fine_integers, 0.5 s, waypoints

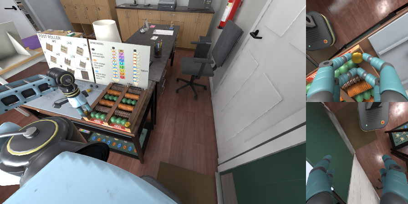R 315 -300 264, 0 0 -100, 16 99 0, 112, tips 19 -66 131, 19 66 131, -19 66 131, -19 -66 131. L 212 535 73, 0 0 -100, 28 96 0, 19, tips 19 18 130, 19 -18 131, -19 -5 126, -19 6 126. Base. Head 33 49. Camera 116 45 549, 55 36 -75, 55 -84 0
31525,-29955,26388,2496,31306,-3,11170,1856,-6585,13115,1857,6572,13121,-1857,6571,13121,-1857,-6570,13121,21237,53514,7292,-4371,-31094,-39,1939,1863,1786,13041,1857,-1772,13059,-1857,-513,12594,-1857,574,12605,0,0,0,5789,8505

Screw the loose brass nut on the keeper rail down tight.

31558,-29994,26383,2498,31309,18,11170,1856,-6583,13116,1857,6567,13123,-1857,6567,13123,-1857,-6567,13123,19612,52005,7383,-22138,-22404,8,396,1818,-88,12231,1857,909,11762,-1857,688,11996,-1857,-630,12006,-3,9,-3,5786,8505
